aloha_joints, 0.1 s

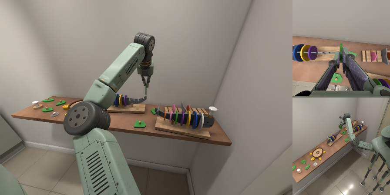R joints -74 110 58 74 92 102 -31, 741 340 221, 41 20 -89, 45 -89 0, 5. Torso joints 604. Base. Head 30 28. Camera 235 46 427, 77 45 -46, 50 -86 0
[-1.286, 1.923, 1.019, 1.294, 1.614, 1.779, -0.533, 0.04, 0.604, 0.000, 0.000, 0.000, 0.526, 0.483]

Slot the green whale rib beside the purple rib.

[-1.358, 1.898, 1.014, 1.256, 1.621, 1.762, -0.423, 0.00, 0.604, 0.000, 0.000, 0.000, 0.526, 0.483]
